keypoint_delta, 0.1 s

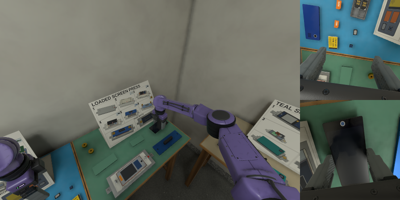R 64 645 543, 1 100 0, 69 0 -73, 64. L -394 499 145, 0 100 0, -64 0 77, 90. Base. Camera 675, 0 62 79, 100 0 0

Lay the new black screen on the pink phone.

R490461481504500497497500504 L500500500 B500500500
